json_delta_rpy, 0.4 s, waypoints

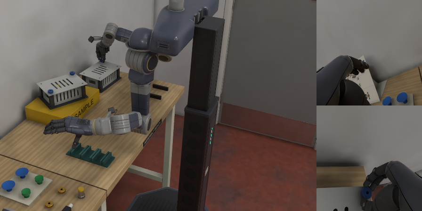R 569 -323 956, -1 0 -100, 77 -63 -1, 21, tips 15 30 124, 24 66 125, 6 66 125, -10 42 56, -22 41 51. L 261 518 1077, 61 21 -77, -72 -26 -64, 96, tips 15 12 123, 21 -106 124, 4 -106 125, -13 -107 122, -28 -104 102. Base. Camera -513 1530 2009, 31 -79 -54, -92 -39 4

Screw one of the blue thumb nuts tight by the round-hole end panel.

{"right": {"position": {"x": 0.6, "y": -0.5, "z": -0.7}, "rotation": {"roll": 0.2, "pitch": -0.2, "yaw": 49.4}, "grip": 0.20, "thumb": {"thumb_x": -0.2, "thumb_y": 0.7, "thumb_z": -0.1}, "index": {"index_x": -0.1, "index_y": -1.0, "index_z": -0.1}, "middle": {"middle_x": 0.0, "middle_y": -0.5, "middle_z": -0.1}, "ring": {"ring_x": -0.5, "ring_y": 0.8, "ring_z": 0.0}, "little": {"little_x": 0.4, "little_y": 0.0, "little_z": 0.0}}, "left": {"position": {"x": 0.9, "y": -0.2, "z": 0.1}}, "base": {"forward": -0.1, "left": 0.0, "turn_left": 0.0}}
